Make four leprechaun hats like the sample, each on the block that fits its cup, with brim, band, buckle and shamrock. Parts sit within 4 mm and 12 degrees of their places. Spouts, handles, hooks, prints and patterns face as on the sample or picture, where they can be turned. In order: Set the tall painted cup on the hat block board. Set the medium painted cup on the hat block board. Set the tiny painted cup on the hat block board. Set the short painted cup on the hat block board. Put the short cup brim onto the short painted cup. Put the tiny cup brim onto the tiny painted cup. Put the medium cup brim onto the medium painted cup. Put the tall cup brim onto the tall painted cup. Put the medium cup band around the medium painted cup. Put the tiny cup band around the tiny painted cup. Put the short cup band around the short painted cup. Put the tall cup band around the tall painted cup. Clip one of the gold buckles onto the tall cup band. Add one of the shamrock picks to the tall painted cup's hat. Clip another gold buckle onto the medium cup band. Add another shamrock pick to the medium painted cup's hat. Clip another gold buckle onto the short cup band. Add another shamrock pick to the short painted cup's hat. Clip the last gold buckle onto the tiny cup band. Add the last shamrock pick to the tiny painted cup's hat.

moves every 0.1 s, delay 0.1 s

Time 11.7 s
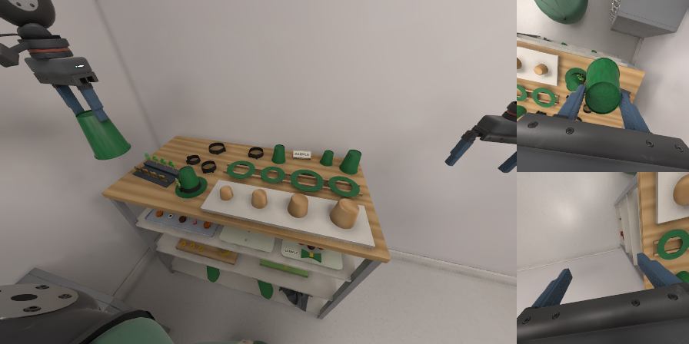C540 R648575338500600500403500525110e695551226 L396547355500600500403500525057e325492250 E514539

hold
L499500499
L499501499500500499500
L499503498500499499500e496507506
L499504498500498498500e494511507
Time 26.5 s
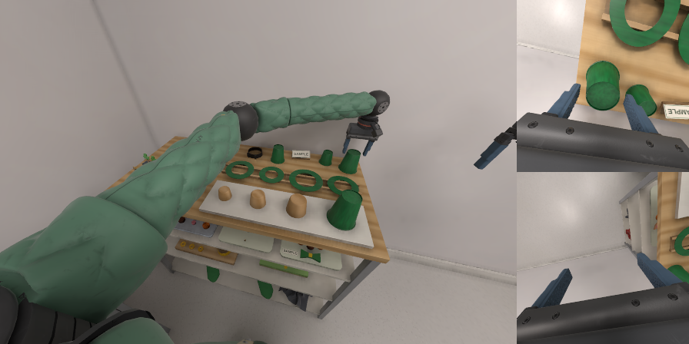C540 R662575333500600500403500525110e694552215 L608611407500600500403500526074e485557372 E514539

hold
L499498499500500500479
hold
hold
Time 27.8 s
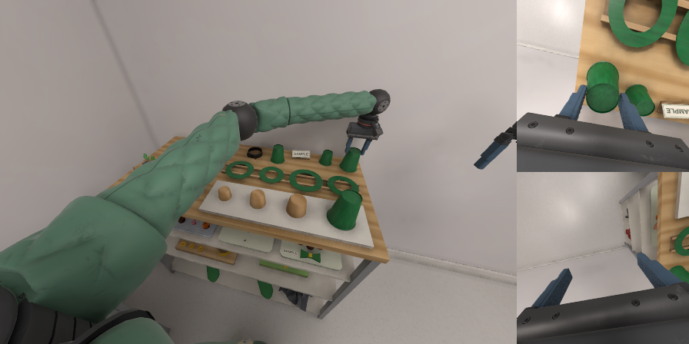C540 R662575333500600500403500525110e694552215 L607610407500600500403500526054e484556372 E514539

L470470476e474489507
L461473469e463492508
Re500502506 L456478464e460494508
L454482462e459497507
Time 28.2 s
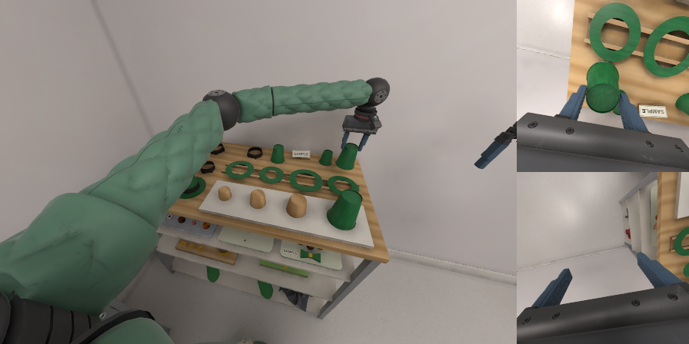C540 R662574333500600501403500525110e694551215 L594598396500600501403500526054e471549376 E514539

L455484462e460496505
L455489462
L454489462
R499497500 L453488461
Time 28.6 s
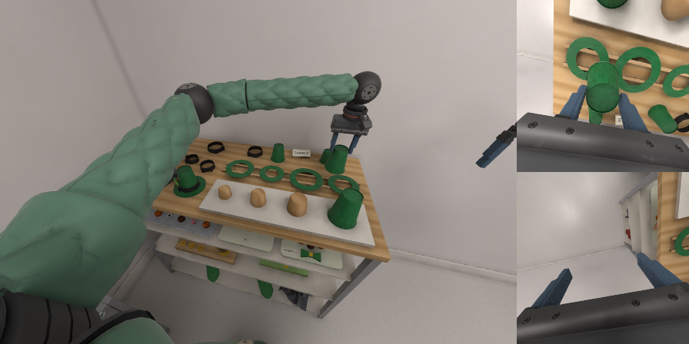C540 R662574333500600500403500525110e694551215 L576592381500600501403500526054e451546378 E514539

L453490461
L453490461e464498499
L453490461
L453491461
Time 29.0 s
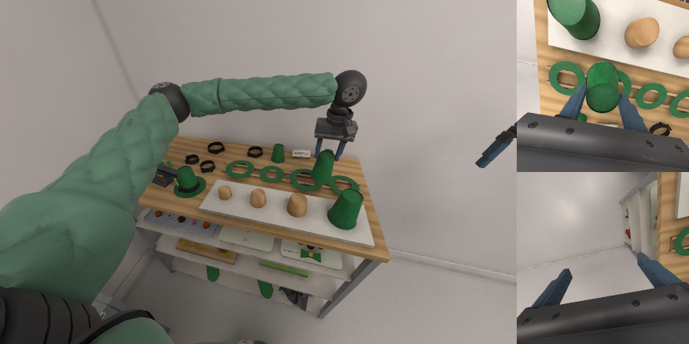C540 R662575333500600500403500525110e694552215 L557589365500600501403500526054e433546378 E514539

L454495462
L458495466
L469499474
L481502484
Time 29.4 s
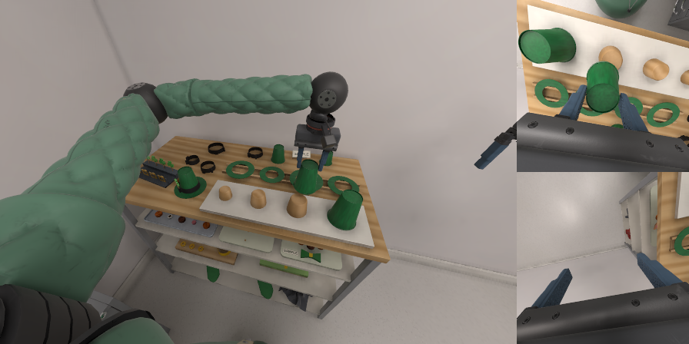C540 R663575333500600500403500525110e695552215 L539587351500600501403500526054e418545377 E514539

L491502492
hold
hold
hold
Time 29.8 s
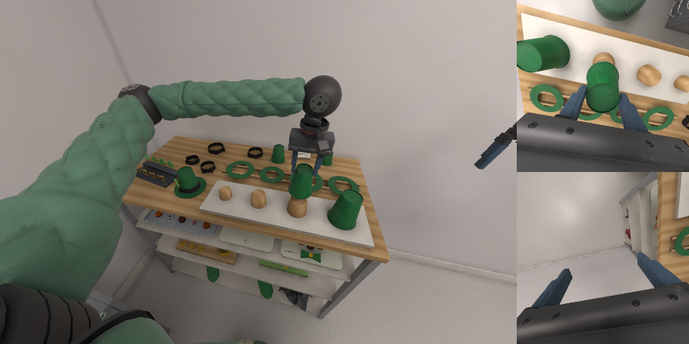C540 R663575333500600500403500525110e695552215 L536588348500600500403500526054e414546376 E514539

hold
hold
L497503494
L496509489e500505501
L496518487e502509501
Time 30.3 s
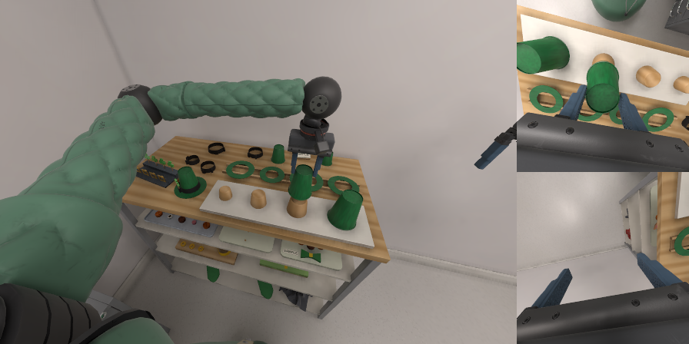C540 R663575333500600500403500525110e695552215 L536589347500600500403500526054e414546376 E514539

L497526490
L498531494
L498532497
L499525499
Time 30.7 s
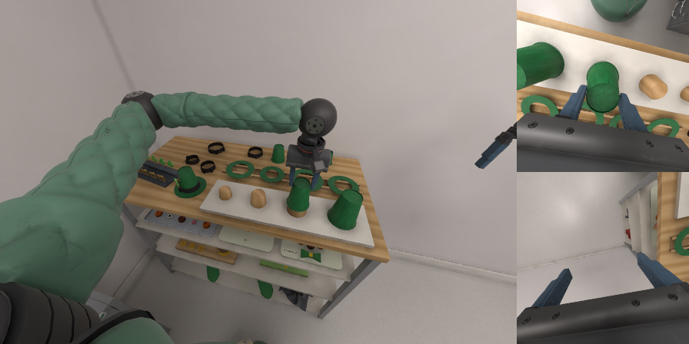C540 R663574333500600500403500525110e695552215 L535600344499600500403499526054e414551376 E514539

L499518499
L499511499
L498506499
L498504499
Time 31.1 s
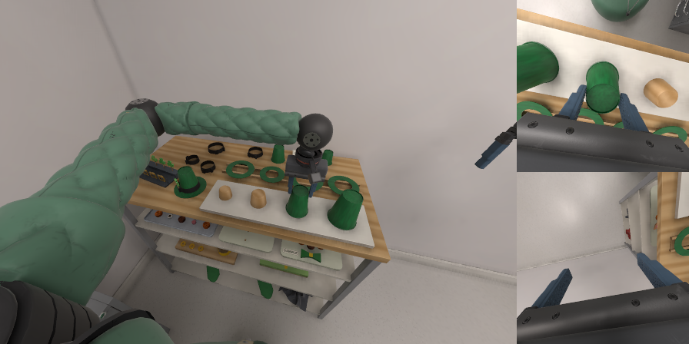C540 R663574333500600500403500525110e695552215 L535607344500600500403500526055e413556376 E514539

L499502499500500499514
hold
L499500499500500500500
hold
